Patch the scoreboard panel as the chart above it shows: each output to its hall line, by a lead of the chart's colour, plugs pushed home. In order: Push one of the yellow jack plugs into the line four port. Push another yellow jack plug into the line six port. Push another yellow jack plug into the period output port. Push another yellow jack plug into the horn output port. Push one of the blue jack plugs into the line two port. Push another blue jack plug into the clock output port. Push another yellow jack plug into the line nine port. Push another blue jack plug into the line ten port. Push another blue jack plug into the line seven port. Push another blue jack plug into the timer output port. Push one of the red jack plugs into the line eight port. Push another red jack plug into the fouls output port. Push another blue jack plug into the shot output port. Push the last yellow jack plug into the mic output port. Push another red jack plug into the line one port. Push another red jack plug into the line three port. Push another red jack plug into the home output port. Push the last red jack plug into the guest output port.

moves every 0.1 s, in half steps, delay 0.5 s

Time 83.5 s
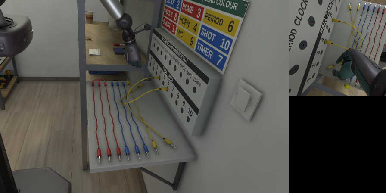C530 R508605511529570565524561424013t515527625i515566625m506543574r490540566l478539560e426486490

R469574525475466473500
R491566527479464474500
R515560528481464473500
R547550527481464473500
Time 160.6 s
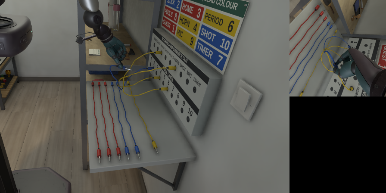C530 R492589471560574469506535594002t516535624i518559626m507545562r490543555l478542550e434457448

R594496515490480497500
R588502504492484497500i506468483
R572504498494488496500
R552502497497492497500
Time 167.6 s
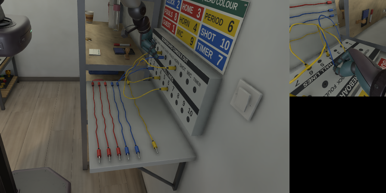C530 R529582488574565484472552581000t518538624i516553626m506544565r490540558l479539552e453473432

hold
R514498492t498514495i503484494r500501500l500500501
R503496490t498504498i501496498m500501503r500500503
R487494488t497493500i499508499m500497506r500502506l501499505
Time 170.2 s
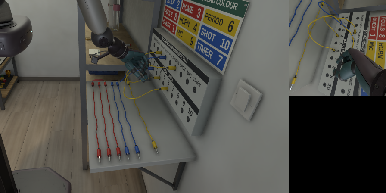C530 R516593435566569470537506593013t515527624i515567625m506544574r490540566l479539560e450474399

R518578448505548502500e536570514
R522578451505548502500e533574513
R526578457506546504500
R536578466506546504500
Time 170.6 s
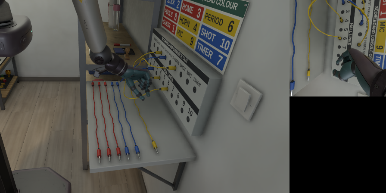C530 R519608422555571456563500578013t515527624i515567625m506544574r490540566l479539560e457486398

R544578476506546504500
R549574487503542503500
R547566494503536503500e523576543
R537550501501528502500e515560533
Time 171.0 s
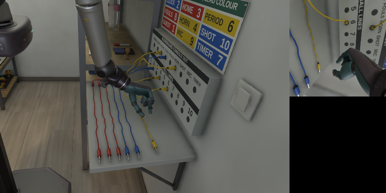C530 R522620414541573446580499560013t515527624i515567625m506544574r490540566l479539560e463498400

R527534502501520502500
R514518503
hold
hold
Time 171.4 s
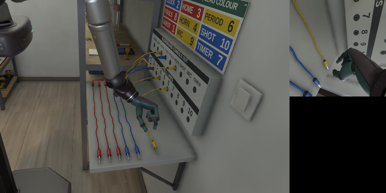C530 R529633409525576440593499537013t515527624i515567625m506544574r490540566l479539560e468511407

hold
hold
hold
hold
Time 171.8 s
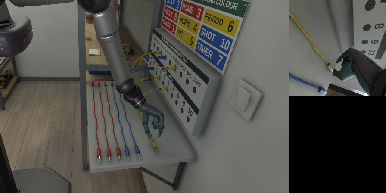C530 R533639409517577438596500526013t515527624i515567625m506544574r490540566l479539560e469517410

R500498500
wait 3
R499510492
R500524485500502500500
R501534480
R502536484
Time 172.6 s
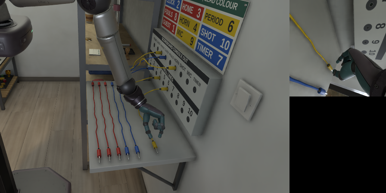C530 R533639410517576438596500527013t515527624i515567625m506544574r490540566l479539560e469517410

R502532489
R502524493
R499514496
hold
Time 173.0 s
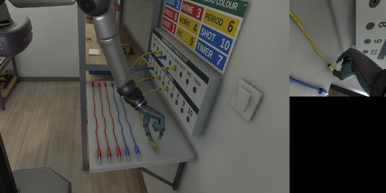C530 R534643408516576438597500526013t515527624i515567625m506544574r490540566l479539560e469520410

hold
hold
R497500499t500504500i500496500
hold
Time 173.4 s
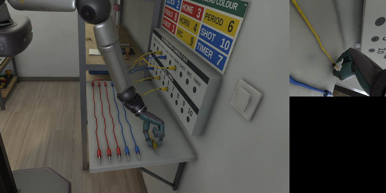C530 R534647406516576438597500526013t515527624i515567625m506544574r490540566l479539560e469525410

Ri500496500
Rt501503500i501495500
hold
Rt500503500i500495500
Rt500503501i501494500
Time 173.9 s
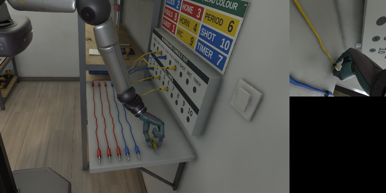C530 R534648406516576438597500526009t515530624i515565625m506544574r490540566l479539560e469525410

Ri501494500
R497502499t500504499i501492498
Rt502517493i504481492m500500498r500500498l500501498
Rt504529486i506471485m500500497r500500497l501500497
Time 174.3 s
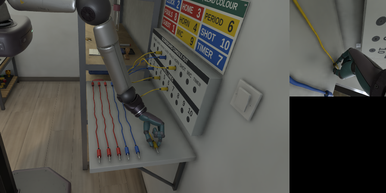C530 R534647406517576438597500526005t515533624i515562626m506544574r490540566l479539560e469525410

Rt504532484i506469483m500500497l501500497
Ri506468483m500500497r500500497l501500497
Rm500500497r500500497
Rm500500497r500500497l500500498
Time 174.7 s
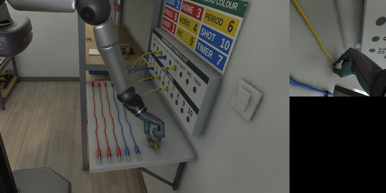C530 R534647406517576438597500526002t515534624i516559626m506544574r490540566l479539559e469525410

Rm500500497r500500497l500500498
R496494500
R496480500500498500500m500500497r500501497l500501498
R494462502498492501500
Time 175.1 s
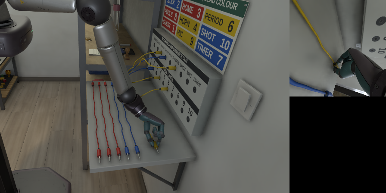C530 R534647406517576438597500526000t515536623i516559625m506544570r490540561l479539555e469525410

R494444502494486500500t503524490i505475489m500500497l500501498
R489436504488476503500t502516494i503482493m500500497r499501498e495440493
R484434504484468502500t502514496i503485495l500501499
R478440504480462504500m500501498r499501499
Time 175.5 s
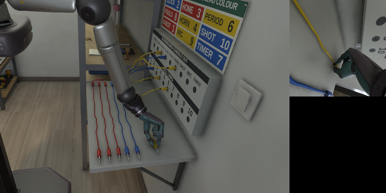C530 R534647406516576438597500526001t515536623i516559625m507544567r491540558l479539553e469524410

R472448505479460506500r500502499l500501499
R467458504477460507500
R463462504478460509500
R459466505478458509500
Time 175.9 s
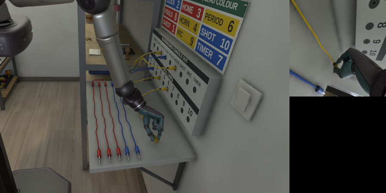C530 R533637407523573436593503537002t515535624i516559626m507544563r490542556l478541551e469514409

R458468503476458509500e488456496
R457468504476460509500
R458468502476460509500
R460468501476460509500
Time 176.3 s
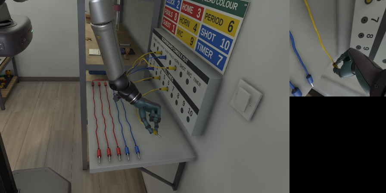C530 R529629408536566434581512557002t515535624i517559626m507545562r490543555l478542550e467505409

R460468503476458509500
R469470503476460509500
R481470507476460509500
R499474509475462512500
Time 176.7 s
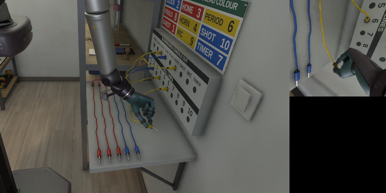C530 R522623408549559435565525572002t515535624i517559626m507545562r490543555l478542550e465497409

R516478513473462513500
R532480515471464514500
R540482519472464515500t503515494m500500501
R548482518470466516500
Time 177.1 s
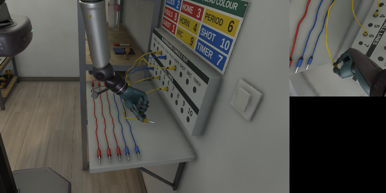C530 R518618409561553441544539581002t516535624i517559626m507545562r490543555l478542550e462490410

R550484519470466516500
R556488521470468516500
R559492524470468516500
R563498525470470516500
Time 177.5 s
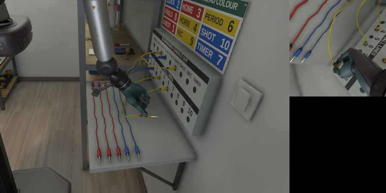C530 R522615412569549447523555580002t516535624i517559626m507545562r490543555l478542550e461486416

R561502525471472514500t500514495
R554504524477478511500
R541502518484484508500
R525502509490490506500
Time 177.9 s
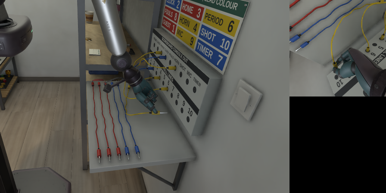C530 R532613416574547452502570572002t517535624i517559626m507545563r490543555l478542550e462485424

hold
R503500501
hold
hold
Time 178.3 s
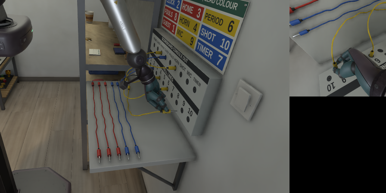C530 R542613420577546456487579560002t517535624i517559626m507545563r490543555l478542550e463490429

hold
R500498500501496502500
R503496501500490504500
R504496500498488505500
R504496499498490505500
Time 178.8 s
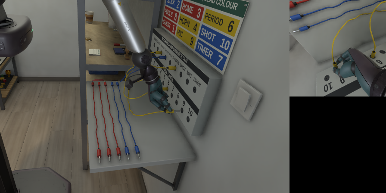C530 R543614421578546457485580558002t517535624i517559626m507545563r490543555l478542550e464491429

R502496499
R500498500501496502500
R498498501
hold
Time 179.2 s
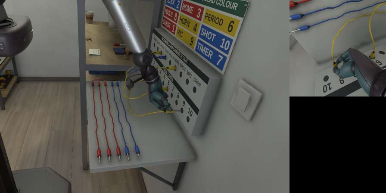C530 R544613421578547460481580557002t517535624i517559626m507545563r490543555l478542550e464491426

R497498499500500500500
hold
R501498502
R508498503499500503500
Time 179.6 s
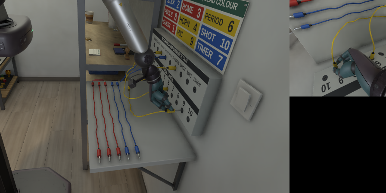C530 R545613421579548462478580556002t517535624i517559626m507545563r490543555l478542550e464491423

R515500505
R522498506
R524498506
R524496506
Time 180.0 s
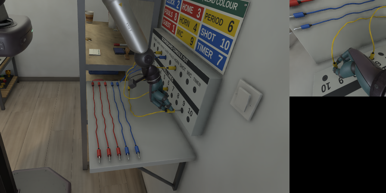C530 R545613421579548462478580556002t517535624i517559626m507545563r490543555l478542550e464491423

R517498504
R517496504t500515495i502482493
R512496504t500518493i503479491
Rt500522491i503476489
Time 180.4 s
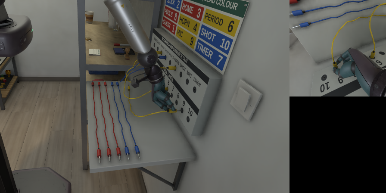C530 R548613422578549462477580555002t517535624i517559626m507545563r490543555l478542550e465493422

Rt500525490i503473487
Rt500528488i501470485
Rt501531486i504467483
Ri506468483
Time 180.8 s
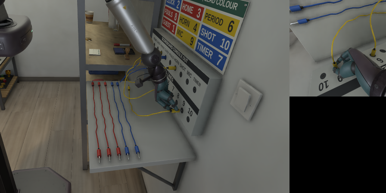C530 R550613423578549461477580555002t518535624i518559626m507545563r490543555l478542550e465494422

hold
Rt501523490i505475489
R502498499t500508497i501491497
R497498499t500499500i500501500
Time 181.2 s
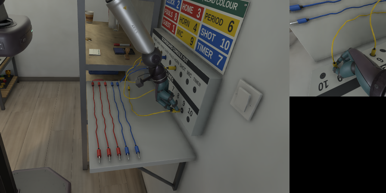C530 R550613423578550461476580555001t518536624i516559625m507545563r490543555l478542550e465495422

R492500497t500497500i500503500
R485500495t500495500i500505500
R470500490t498494500i499505499m500498503r500498504l501498502
R461498487t498496500i499503500m500499503r500499503l501498505
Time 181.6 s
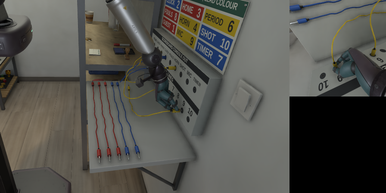C530 R550613423578550461476580555002t518535624i516559626m507545563r490543555l478542550e465495422

R466498490m500499507r500498507l500499504
Rt499500500r500499503l500499506
Ri500499500r500497504
Rm499500502r500499503l501499504
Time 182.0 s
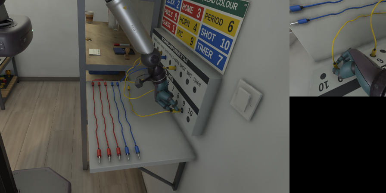C530 R549614422578549462477580555009t517530624i515564625m507545564r490543556l478541551e465493422

Rm499500502r500499503
Rm500500502
Rt500504501i501494500m500500503r500501502
hold
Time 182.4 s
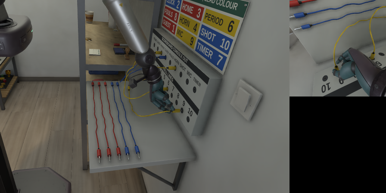C530 R545614421578549462477580555011t516529624i515566626m507543570r490540562l478539558e464491422

Rt500504500i501494500
Rt499506500i500494500
Rt499506500i500494500
Rt500505500i501493500
R497498499t500506499i500499499
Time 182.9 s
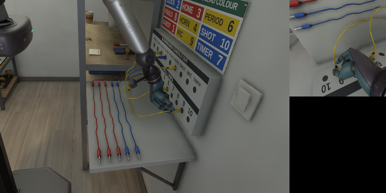C530 R545614421578549462477580555007t516530625i515562626m506543573r490540565l479539559e464491422

Rt500506498i501493498
Rt501513496i502486495m500500498r500500498l500501498
Rt502518493i504480492m500500497r500500497l501500497
R503498501t502519493i504480492m500500497l501500497
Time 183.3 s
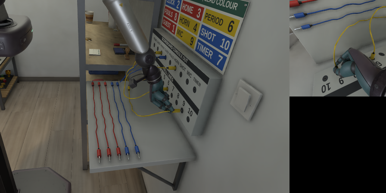C530 R545614421578549462477580555000t515537625i516556626m506543574r490540566l479539559e464491422

R507498502t501513496i502485495m500500497r500500497l501500497
R517496504t500508497i501490496m500500497r500500497
R526494505t501511497i502488496m500500497l500500498
R533494508t500513496i502486495m500500497r500500497l500500498
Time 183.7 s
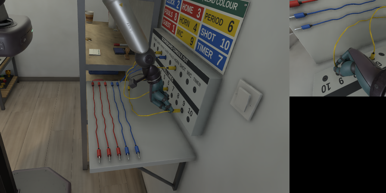C530 R545614421578549462477580555000t515539625i517555626m506543572r490540564l479539558e464491422

R540494508t499514495i503484494m500500497l500500498
R542494509t499516494i503482493m500500497r500501497l500501498
R529496504501500497500t499517493i503480492m500500497
Rt499518493m500501498l500501499
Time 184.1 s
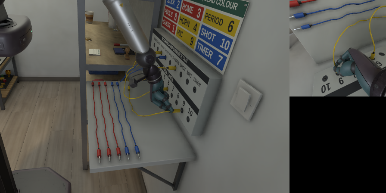C530 R546614421578550461476580555000t518539625i516555626m506543568r491540561l479539555e464492422

Ri502480492m500501498r499501499l500501499
Ri497479491m500501499r499501499
hold
hold
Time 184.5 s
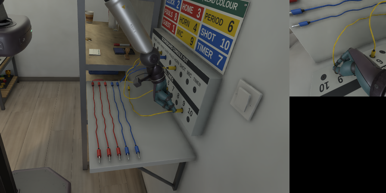C530 R549613423577550461476580555000t520539624i520555627m506544564r491541558l479540552e465494422

Rr500501499l500501499
hold
R513496499t497512496i500482493m500500501r500500501l500500501
R501496497t496499499i498495497m500499506r500500504l501499504
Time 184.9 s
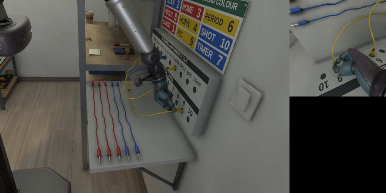C530 R549613422577550461476580556000t520540624i520556627m506545563r490542557l478541551e465494422

R486492497t496489500i497507498m500498508r500498508l501498507
R469488497t496487500i497510498m500500506r500499504l500499504
R449482496503502497500t497487501i498511499m500500502r500500502
R431476493505506496500t499494500i499506500m500500502r500500502l500500502
R428468485510512494500t500499500m500499503
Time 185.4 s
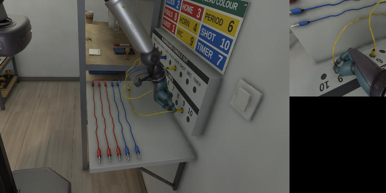C530 R548613422578550461477580555000t518539624i517557626m506544567r490542559l479541553e465494422

R429464478515520490500i500499500m500500502r500500502
R436466467523526487500m500500502r500500502e473452474
R440470461526530485500l501499501e473458459
R443478458530534484500r500499501e477470447
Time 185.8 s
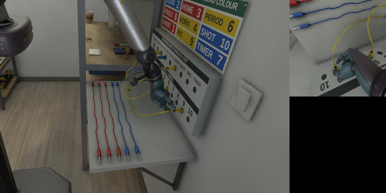C530 R542611422578549461478580557014t515526624i515567625m506543571r490541563l478540557e463488424

R447484463529536482500m500501501e484480453
R451496468529536482500e490492459
R455506473528536483500e498504462
R458516476528536485500
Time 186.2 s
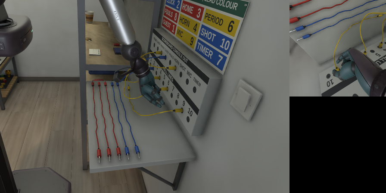C530 R531605417576548456492573567013t515527624i515567625m506543574r490541566l478540559e458479421

R460522479528536485500
R464526480526538485500
R465528482526538485500
R469532480526538485500
